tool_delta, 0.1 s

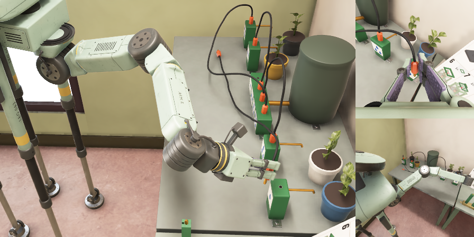R 206 740 641, 81 53 25, 46 -31 -83, 16. Base. Camera 905, -1 67 74, 100 1 0

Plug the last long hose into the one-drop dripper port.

R508505502489513513484
